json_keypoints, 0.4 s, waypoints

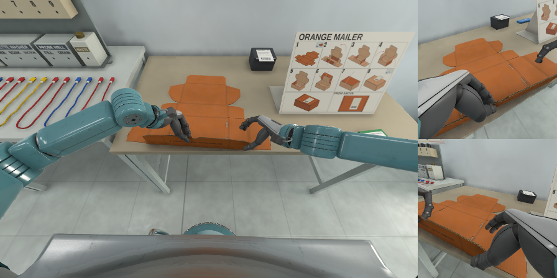R 451 -120 67, 2 57 -82, 100 1 4, 69, tips 15 4 125, 21 89 126, 4 89 125. L 454 80 62, -27 -46 -85, -96 5 27, 0, tips 14 -32 123, 20 -42 120, 4 -48 125. Base. Head 1 57. Camera 157 1 500, 55 1 -84, 2 -100 0
{"right": {"points": [448.7, -189.2, 165.5, 406.8, -120.8, 65.7, 496.2, -119.8, 68.8], "thumb": [15.2, 4.4, 124.8], "index": [21.2, 88.7, 125.7], "middle": [4.2, 89.0, 124.9]}, "left": {"points": [485.7, 135.5, 163.8, 444.0, 80.6, 65.1, 463.2, 79.5, 59.6], "thumb": [13.8, -31.5, 122.7], "index": [20.0, -41.5, 120.4], "middle": [4.3, -47.9, 125.0]}, "base": [0.0, 0.0, 0.000], "head": [0.017, 0.991]}

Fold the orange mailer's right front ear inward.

{"right": {"points": [492.8, -187.5, 156.1, 450.8, -119.2, 56.1, 540.5, -118.3, 59.4], "thumb": [15.0, 4.2, 124.7], "index": [21.1, 87.6, 125.6], "middle": [3.7, 87.8, 125.2]}, "left": {"points": [484.9, 136.2, 155.7, 442.3, 81.9, 57.0, 461.4, 81.0, 51.2], "thumb": [19.6, -65.8, 106.4], "index": [18.9, -27.8, 111.9], "middle": [5.1, -35.3, 117.4]}, "base": [0.3, 0.0, 0.000]}
